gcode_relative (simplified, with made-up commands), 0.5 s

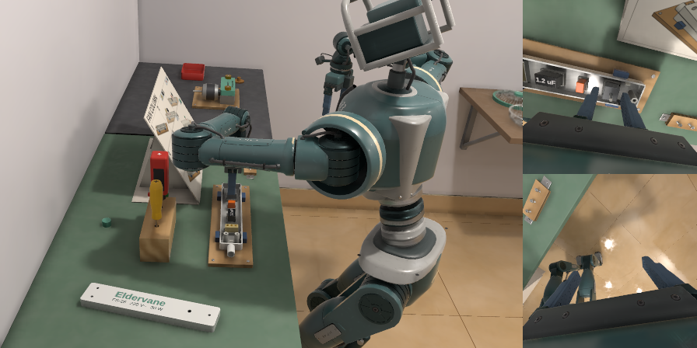R 321 -368 205, 1 0 -100, 0 -100 0, 110. L 420 54 63, 0 0 -100, 57 -82 0, 39. Base. Camera -324 1182 862, 44 -76 -49, -84 -53 8

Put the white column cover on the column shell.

T2 G91 G1 X-20.0 Y87.9 Z9.0 A-0.1 B0.2 C-12.8 S74.8
